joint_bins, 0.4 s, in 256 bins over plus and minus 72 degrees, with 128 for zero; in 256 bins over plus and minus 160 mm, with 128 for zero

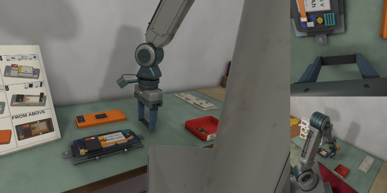R joints -15 28 27 131 -29 27 -54, 354 229 35, 0 -1 -100, 87 49 0, 70. Torso joints 481. Base. Camera -197 232 325, 94 1 -34, 3 -100 5

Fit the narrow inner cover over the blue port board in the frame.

116 122 133 130 133 131 141 142 128 128 128 128
